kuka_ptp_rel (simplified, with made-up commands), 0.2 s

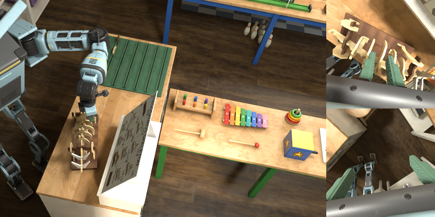R joints -3 131 33 104 127 -84 33, 434 -345 373, 0 0 -100, 0 -100 0, 110. L joints 120 46 -95 106 97 -91 118, 478 226 232, 0 1 -100, 86 -52 -1, 22. Torso joints 455. Base. Camera 1212 -321 1567, -31 50 -81, 77 64 9

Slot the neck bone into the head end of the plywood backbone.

R: PTP_REL {A1 -0.04, A2 0.01, A3 0.00, A4 -0.05, A5 0.00, A6 0.01, A7 -0.04}
L: PTP_REL {A1 -0.51, A2 8.46, A3 0.18, A4 6.40, A5 -0.67, A6 -0.23, A7 1.94}
L: GRIP(22.9)
